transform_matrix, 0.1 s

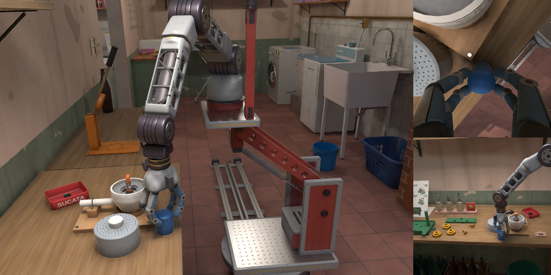R 463 609 52, 0 0 -100, -82 -58 0, 42, tips 19 -29 147, 18 29 147, -18 29 147, -18 -29 147. Camera 391 1418 577, -6 -93 -35, -100 8 -3
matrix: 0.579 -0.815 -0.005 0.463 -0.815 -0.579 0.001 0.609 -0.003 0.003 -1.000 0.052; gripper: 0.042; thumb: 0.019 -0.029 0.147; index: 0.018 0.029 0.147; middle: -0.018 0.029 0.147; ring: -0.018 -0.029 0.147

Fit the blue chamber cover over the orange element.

matrix: 0.579 -0.816 -0.004 0.463 -0.816 -0.579 0.002 0.608 -0.004 0.002 -1.000 0.049; gripper: 0.019; thumb: 0.019 -0.013 0.142; index: 0.018 0.007 0.140; middle: -0.018 0.007 0.140; ring: -0.018 -0.007 0.140
